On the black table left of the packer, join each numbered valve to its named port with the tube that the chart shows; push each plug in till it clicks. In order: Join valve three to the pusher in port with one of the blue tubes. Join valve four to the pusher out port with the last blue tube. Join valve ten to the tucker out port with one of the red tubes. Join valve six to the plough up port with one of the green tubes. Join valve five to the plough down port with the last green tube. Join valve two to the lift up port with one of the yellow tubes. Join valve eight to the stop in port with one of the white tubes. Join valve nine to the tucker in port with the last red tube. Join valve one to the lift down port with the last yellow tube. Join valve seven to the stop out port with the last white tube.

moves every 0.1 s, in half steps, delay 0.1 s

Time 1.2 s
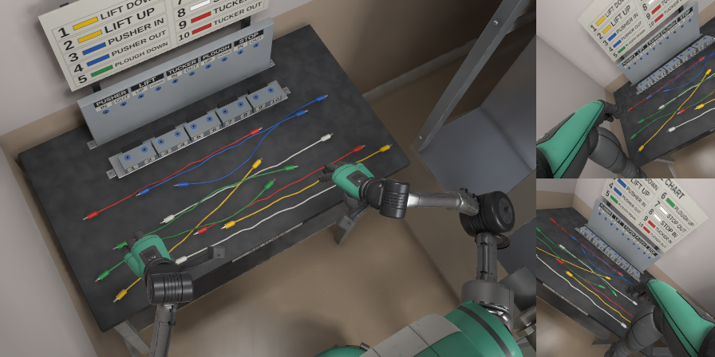C566 R560799371499600500446499584096t515488623i521606624m504606625r487607622l472604602e643798362 L463787328500600500554500416096t515512623i521394624m504394625r487393622l472396602e467805256

hold
Lm500502500
Li498500500m500519499r500511501l500502501
Li496500500m500544485r500542494l502524507
Li495500500m502555462r502563467l506554496
Lm502541456r503551448l507561468
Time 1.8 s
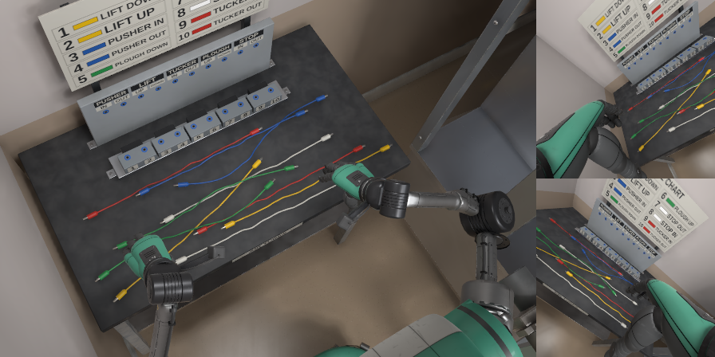C566 R560799371500600500446499584096t515488623i521606624m504606625r487607622l472604602e643798362 L463787328500600500554500416086t515512623i518395624m504427618r487422620l473411608e467805256

Li498500500m502518469l505539455
Ll501511465
Lm500501494l500499484
Lm500500495r500500495l500499494
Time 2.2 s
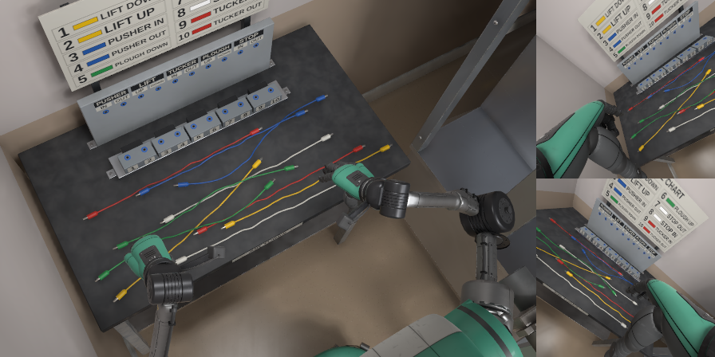C566 R560799371500600500446499584096t515488623i521606624m504606625r487607622l472604602e643798362 L463787328500600500554500416072t515512623i516395624m506456579r490460571l478461564e467805256

Rm500498500 Ll501500497
Ri498500500m500481499r500489501l500498501
Ri496500500m500456485r500458494l502476507
Ri495500500m502445462r502437467l506446496
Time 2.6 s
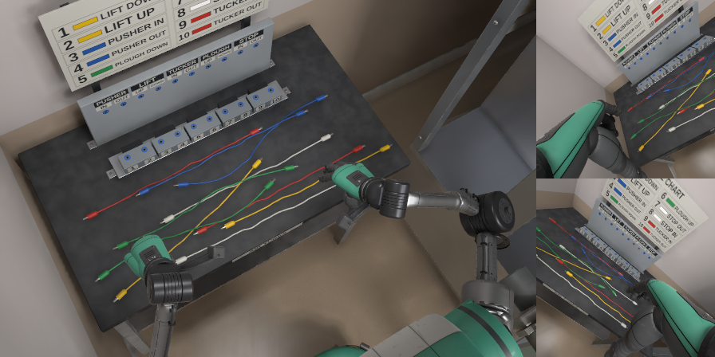C566 R560799371500600500446499584092t515488623i519606624m504584623r487590622l472598605e643798362 L463787328500600500554500416072t515512623i516394624m506456574r490460567l479461560e467805256

Rm502459456r503449447l507439468
Ri498500500m502482469r502476456l505461455
Rl501489465
Rm500499493r500500496l500501484
